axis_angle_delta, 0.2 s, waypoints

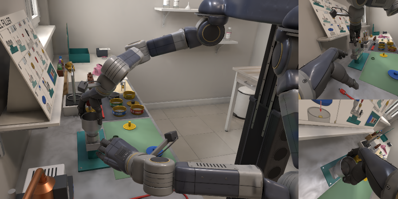R 549 -153 202, 1 0 -100, 54 -84 0, 63, tips 7 9 124, 26 86 125, 9 88 125, -11 43 56, -22 42 51. L 471 46 174, -13 -66 -74, -67 61 -42, 96, tips 15 12 123, 21 -106 124, 4 -106 125, -13 -107 122, -28 -104 102. Base. Camera 582 623 619, -28 -87 -40, -96 29 5

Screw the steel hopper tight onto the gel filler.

right position: -0.2 -0.1 0.0; rotation: 0.03 0.28 -0.96 1.3; gripper: 6.4; thumb: -0.1 -0.2 0.0; index: 0.0 0.2 0.0; middle: 0.0 0.2 0.0; ring: 0.0 0.0 0.0; little: 0.1 0.0 0.0
left position: 0.0 0.0 0.0
base: 0.0 0.0 0.0
